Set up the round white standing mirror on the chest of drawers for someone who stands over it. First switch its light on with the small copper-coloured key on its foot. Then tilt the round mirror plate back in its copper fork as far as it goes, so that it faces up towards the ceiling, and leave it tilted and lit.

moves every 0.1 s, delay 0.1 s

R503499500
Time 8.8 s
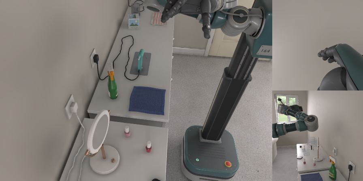C545 R534568381472533410411457511096t515488623i521606624m504606625r487607622l472604602e521593481

Rt507504501i500503499m500501500
Rt537527501i501509496m500509499r500504499
Rt558557487i503525486m500522495r499513495l497504497
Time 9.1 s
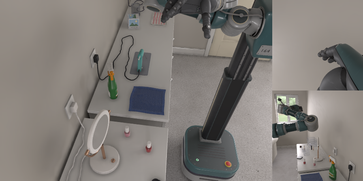C545 R534568381472533410411457511096t519490624i521607624m504607625r487607622l472604602e521593481

Rt551582467i505531479m500539482r497528485l494509493
Rt512589453i505530475m500536479r495531480l490516486
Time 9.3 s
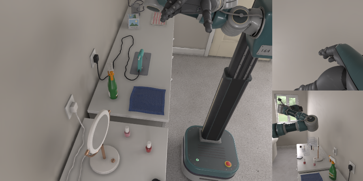C545 R534568381472533410411457511083t563524620i523621617m504622623r487615619l471605602e521593481

Rt487563463i503515485l491516485
Rt479533481i501504496m501508493r498509492l494508492
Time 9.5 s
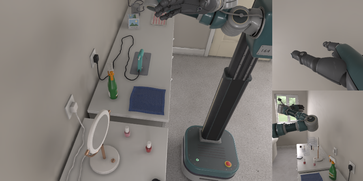C545 R534568381472533410411457511039t572591580i526640601m504650605r483640603l464617593e521593481

Rt486510496i499499502m501499500l497503497
Rt494495506i493476518m500478514r501488509l499499500
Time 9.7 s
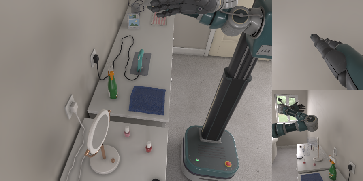C545 R534568381472533410411457511030t560601576i526640602m504651604r483642601l462618592e521593481

Rt492479512i490442527m499425517r503448520l502477512
Rt484465511i492420521m501400482r506409497l511437506
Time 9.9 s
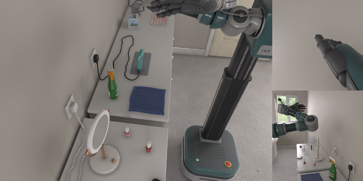C545 R534568381472533410411457511020t557598580i522628612m504638614r483635607l461617592e521593481

Rt472456501i498434507m502420456r506414459l515425477
Rt472463493i500463498m503465455r504451450l512446458
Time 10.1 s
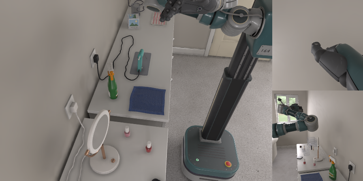C545 R534568381472533410411457511000t542570588i516564628m505550596r488552602l470557598e521593481

Rt481476494i501488498m501493479l508481465
Rt492490497i500497499m500499494r501499491l503499483
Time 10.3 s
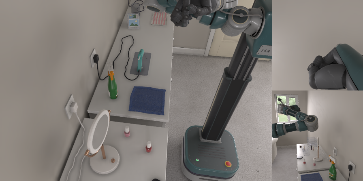C545 R534568381472533410411457511000t527548583i516553626m506544577r490540572l477538566e521593481

Rt496497498i501496499r500500494
R499506498501501500500t497498498i500496499r500500496l500501497
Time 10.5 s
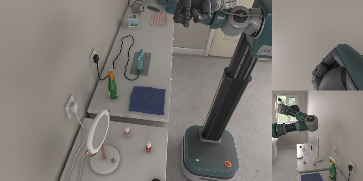C545 R534568381472533410411457511000t524547582i517552626m506544575r490540570l478538562e521593481

R495517497504502500500
R490530496507503499500
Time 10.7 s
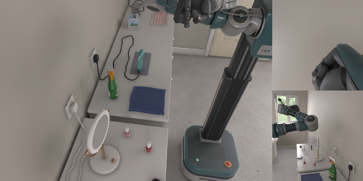C545 R533570381472534411411457512000t522545581i517550625m506544575r490540566l478539560e521592482

R486541494509503499500
R484548493510504499500i500499500
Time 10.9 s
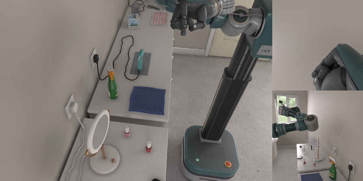C545 R530578380470540413411457511000t521545580i517549625m506544575r490540566l478539560e522591485

R484551493511504499500
R484551492511504498500
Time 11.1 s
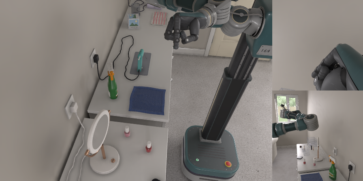C545 R526589378468546417411456510000t521545580i517548625m506544575r490540566l478539560e523590485

R484551492511505498500
R484551492511505499500
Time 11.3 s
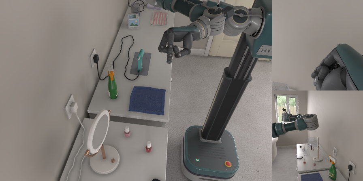C545 R521603376465555424410457510000t521544580i517547624m506544575r490540566l478539560e522591483

R484551492511505499500
R485551493511504499500
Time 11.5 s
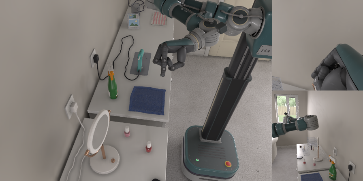C545 R518611375464559428411456509000t521544580i517547624m506544575r490540566l478539560e520593479

R485551493511504499500
R485551492511504498500
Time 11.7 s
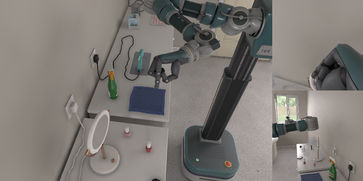C545 R513626373462566436411456508000t521544580i517547624m506544575r490540566l478539560e519596476

R484551492511505498500
R484551492511505499500
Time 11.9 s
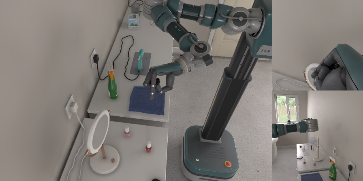C545 R511634372461571441410457508000t521544580i517547624m506544575r490540566l478539560e518602471

R483550493511504499500
R483550493511504499500
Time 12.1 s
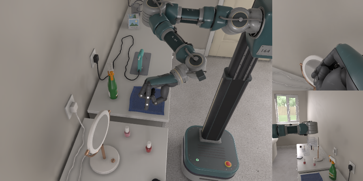C545 R506648370459577450410457507000t521544580i517547624m506544575r490540566l478539560e517608467

R483550494511505499500
R482550494511505499500
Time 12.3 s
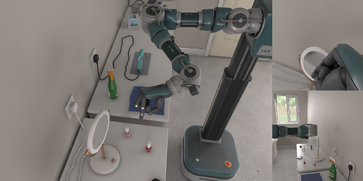C545 R503656369459580456410457506000t521544580i517547624m506544575r490540566l478539560e517614463

R481549493510504499500
R480550494510504499500
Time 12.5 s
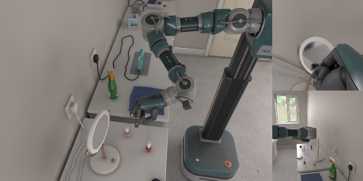C545 R497670367458584466410457506000t521544580i517547624m506544575r490540566l478539560e518621459

R480550494510504499500
R479549494510504499500
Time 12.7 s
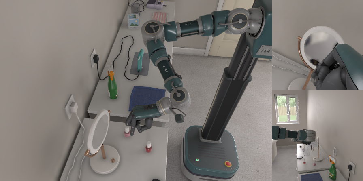C545 R494679366458586472410457506000t521544580i517547624m506544575r490540566l478539560e519628455

R478548495510504499500
R476548496510504499500
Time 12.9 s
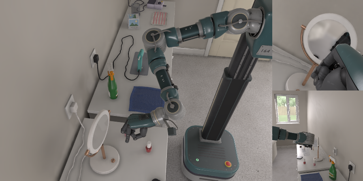C545 R488692365458589482409458505000t521544580i517547624m506544575r490540566l478539560e522635451

R475547495510504499500
R477543496509504499500
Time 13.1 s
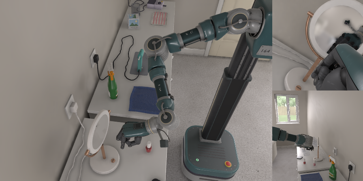C545 R482703364458590490409458504000t521544580i517547624m506544575r490540566l478539560e525641446

R480537497508503500500
R483528498506502500500
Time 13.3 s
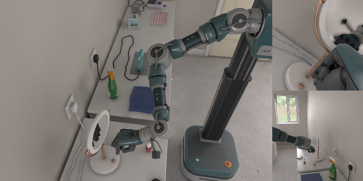C545 R478710363459591496409459504000t521544580i517547624m506544575r490540566l478539560e528646441

R487520499504502500500
R493510499
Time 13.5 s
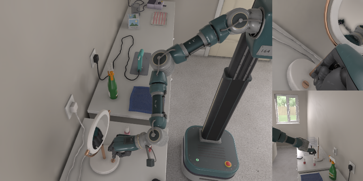C545 R474717363459591501409459504000t521544580i517547624m506544575r490540566l478539560e531649437

R498503500
R500499501500500500500
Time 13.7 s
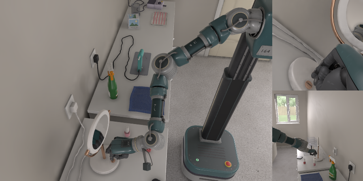C545 R474718363459591502409458504000t521544580i517547624m506544575r490540566l478539560e532650436

hold
hold
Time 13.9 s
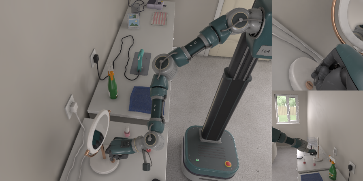C545 R473718363459591502409459504000t521544580i517547624m506544575r490540566l478539560e532650436

R502500501
R502501503
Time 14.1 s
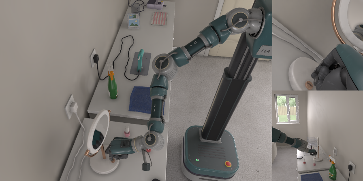C545 R474718363459591502409459504000t521544580i517547624m506544575r490540566l478539560e532650436

R501502505
R501503505e499498499
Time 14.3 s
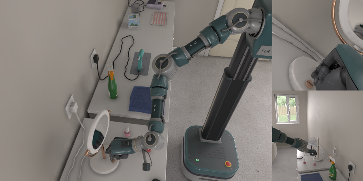C545 R473719363459591502409459504000t521544580i517547624m506544575r490540566l478539560e532650437

R501504504
R501503503
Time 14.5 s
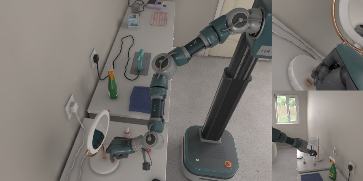C545 R473720364459591502409459504000t521544580i517547624m506544575r490540566l478539560e531649436

R502504503
R502504503
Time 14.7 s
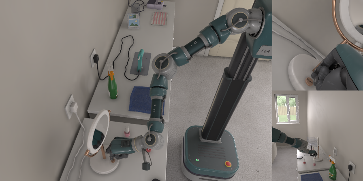C545 R474721364459591502409459504000t521544580i517547624m506544575r490540566l478539560e531650437

R501504502
R501504502
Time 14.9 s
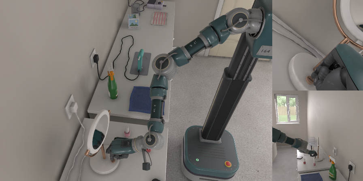C545 R473722365459591502409459504000t521544580i517547624m506544575r490540566l478539560e532650436

R502505501
R502504501
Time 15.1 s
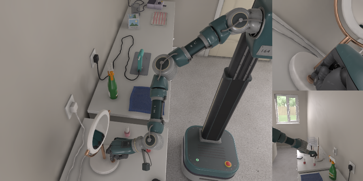C545 R474723365459591502409459504000t521544580i517547624m506544575r490540566l478539560e532651436

R501503501
R501503501
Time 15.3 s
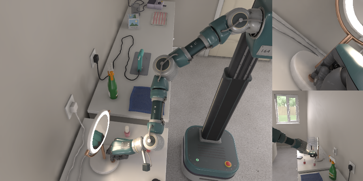C545 R474724365459591502409459504000t521544580i517547624m506544575r490540566l478539560e533651436

R501504501
R501499501i500501500
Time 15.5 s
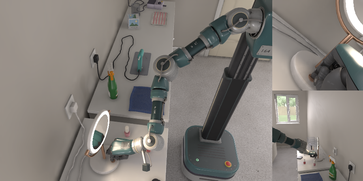C545 R474724365458591502409458504000t521544580i517547624m506544575r490540566l478539560e533651436

hold
Ri500502501
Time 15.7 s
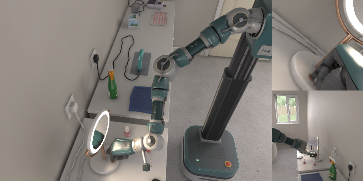C545 R473724365459591502409459504000t521544580i517546624m506544575r490540566l478539560e533651436

hold
hold
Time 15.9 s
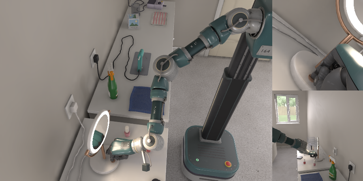C545 R473724365459591502409459504000t521544580i518547624m506544575r490540566l478539560e533651436

hold
R501495501
R501489501
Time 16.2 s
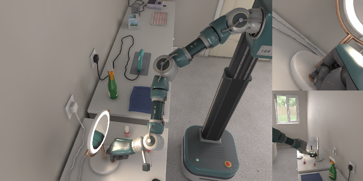C545 R474724365459591502409459504000t521544580i518548625m506544575r490540566l478539560e532651436

R501484501i499502500
R501482501i499500500
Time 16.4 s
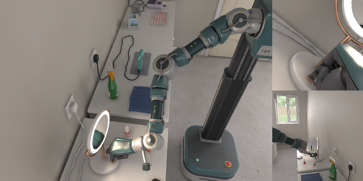C545 R474720365459591502409459504000t521544580i517548625m506544575r490540566l478539560e531649437

R501487501
Ri500501500
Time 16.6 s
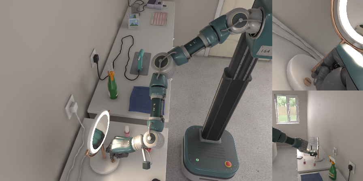C545 R473717365459591502409458504000t521544580i517547624m506544575r490540566l478539560e530648438

hold
hold
